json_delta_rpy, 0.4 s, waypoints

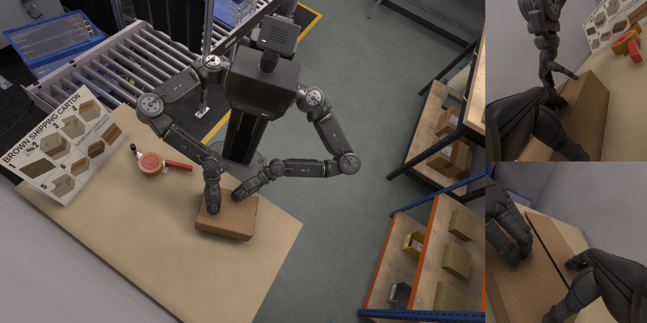R 509 -47 900, 2 1 -100, 91 42 2, 81, tips 13 -11 103, 19 83 106, 4 88 105, -10 90 102, -23 86 86. L 430 49 881, 25 -24 -94, -67 65 -35, 81, tips 13 11 103, 18 -83 106, 3 -86 106, -11 -90 102, -23 -88 86. Base. Camera 898 -32 1972, -50 4 -87, -23 96 18

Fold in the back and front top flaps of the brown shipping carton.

{"right": {"position": {"x": 13.7, "y": 3.1, "z": 44.7}, "rotation": {"roll": 1.5, "pitch": -3.3, "yaw": -3.2}, "thumb": {"thumb_x": -0.1, "thumb_y": -0.1, "thumb_z": 0.0}, "index": {"index_x": -1.6, "index_y": 4.8, "index_z": -2.8}, "middle": {"middle_x": -0.7, "middle_y": 0.3, "middle_z": 0.2}, "ring": {"ring_x": 0.0, "ring_y": 0.1, "ring_z": -0.1}, "little": {"little_x": 0.0, "little_y": -0.4, "little_z": 0.0}}, "left": {"position": {"x": -6.1, "y": 28.1, "z": 52.2}, "rotation": {"roll": 2.6, "pitch": 3.2, "yaw": -3.9}, "thumb": {"thumb_x": 0.1, "thumb_y": 0.1, "thumb_z": 0.0}, "index": {"index_x": -0.7, "index_y": -5.9, "index_z": -1.0}, "middle": {"middle_x": 0.3, "middle_y": 6.1, "middle_z": 0.4}, "ring": {"ring_x": -0.6, "ring_y": -0.4, "ring_z": 0.1}, "little": {"little_x": 0.0, "little_y": 0.0, "little_z": 0.1}}, "base": {"forward": 0.1, "left": 0.0, "turn_left": 0.0}}
